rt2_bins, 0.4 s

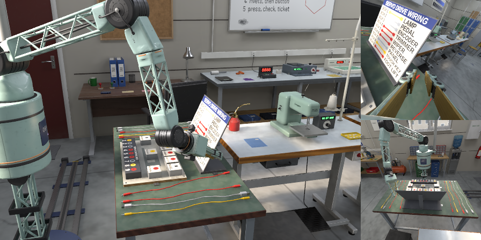R 912 -271 937, 70 46 -54, 64 -75 19, 31. Base. Camera 489 -1459 1556, 20 92 -34, 98 -21 0

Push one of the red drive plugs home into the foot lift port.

0 163 152 91 156 138 83 211 128 128 128
